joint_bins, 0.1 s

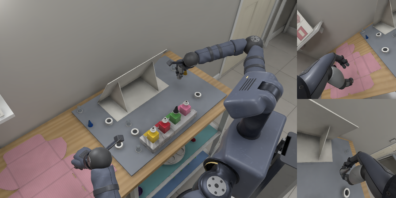R joints 123 67 -123 120 63 -88 100, 497 -372 1033, 0 0 -100, 67 -75 0, 10, tips 15 33 124, 24 57 126, 6 59 125, -10 43 56, -22 41 51. L joints 98 80 -78 117 81 -76 33, 492 348 1113, 0 -1 -100, -100 10 0, 40, tips 15 -20 125, 24 -74 125, 7 -74 125, -10 -41 66, -22 -39 60. Torso joints 698. Base. Camera 65 602 1985, 37 -56 -74, -83 -56 1

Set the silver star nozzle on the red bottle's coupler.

128 129 128 128 128 128 127 0 128 128 128 128 128 128 128 128 128 128 128 128 128 128 128 128 128 128 128 129 129 126 106 128 128 128 128 128 128 128 128 128 128 128 128 128 128 128 128 128 128 117
